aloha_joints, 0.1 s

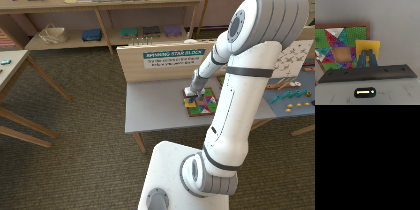R joints -9 30 125 1 26 -15, 480 70 79, -1 1 -100, -40 92 1, 9. Torso joints 539. Base. Camera -9 167 736, 52 14 -84, 25 -97 0
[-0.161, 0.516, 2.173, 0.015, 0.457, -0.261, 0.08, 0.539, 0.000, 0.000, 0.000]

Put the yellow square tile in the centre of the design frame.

[-0.065, 0.563, 2.078, -0.005, 0.505, -0.374, 0.00, 0.539, 0.000, 0.000, 0.001]
